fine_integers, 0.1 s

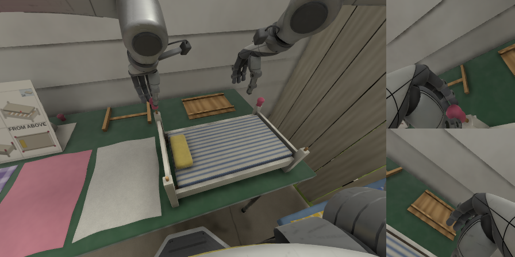R 511 -266 282, 0 0 -100, 100 7 0, 59, tips 12 13 134, 25 89 136, 7 89 136, -11 89 131. L 535 32 250, -4 1 -100, -93 -37 3, 19, tips 15 -30 134, 25 -66 135, 7 -66 135, -11 -61 131. Base. Head -12 46. Camera 133 -18 508, 68 -14 -72, -21 -98 0
51104,-26572,28181,-21397,-22982,-15,5899,1250,1342,13390,2517,8862,13571,662,8861,13581,-1097,8927,13089,53507,3216,24984,25868,-17534,-591,1946,1529,-3039,13357,2451,-6622,13524,672,-6588,13537,-1113,-6064,13132,0,0,0,-2084,8017

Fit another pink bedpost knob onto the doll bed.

51127,-26566,28174,-21396,-22980,-13,5929,1276,1315,13391,2520,8881,13572,666,8874,13581,-1093,8932,13085,53451,3254,24201,25866,-17534,-594,481,1129,-5839,12357,2243,-4890,12832,631,-5547,13097,-1115,-6059,13133,-8,0,1,-2072,8017
